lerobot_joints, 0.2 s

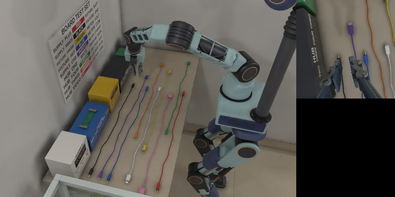R joints -34 55 -59 96 41 52 49, 557 -114 107, 2 -24 -97, -100 -9 0, 20. Torso joints 358. Base. Camera 165 1074 1074, 19 -70 -68, -96 -27 0
{"j1.pos": -34.1, "j2.pos": 54.5, "j3.pos": -59.4, "j4.pos": 96.3, "j5.pos": 41.1, "j6.pos": 52.0, "j7.pos": 48.7, "grip.pos": 14, "t1.pos": 357.6, "forward.pos": 0.0, "left.pos": 0.0, "turn_left.pos": 0.0}

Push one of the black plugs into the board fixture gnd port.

{"j1.pos": -33.7, "j2.pos": 58.0, "j3.pos": -58.8, "j4.pos": 92.1, "j5.pos": 42.1, "j6.pos": 53.2, "j7.pos": 54.1, "grip.pos": 14, "t1.pos": 357.7, "forward.pos": -0.1, "left.pos": 0.2, "turn_left.pos": 0.0}
